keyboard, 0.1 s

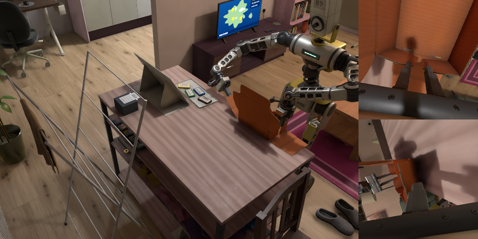R 315 1130 1615, 40 48 -78, -29 87 39, 0. L 558 1117 1315, -6 100 -5, 79 8 61, 28. Base. Camera 2058, -1 63 78, 100 1 0

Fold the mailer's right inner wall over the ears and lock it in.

R> d6 r14 s7 i4 j3 L> z2
